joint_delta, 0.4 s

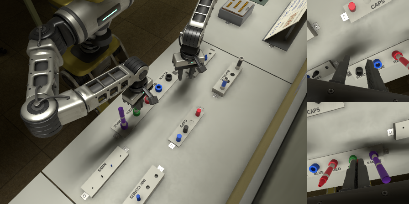R joints 97 44 -100 125 -89 83 -99, 342 -135 155, 0 0 -100, -1 -100 0, 3. L joints 98 31 -102 108 -85 80 -146, 403 90 154, 0 0 -100, -65 -76 0, 34. Torso joints 370. Base. Camera 667 -479 906, -33 43 -84, 80 60 0

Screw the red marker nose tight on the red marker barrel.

R521325542477549508650497 L487555487380502499495500
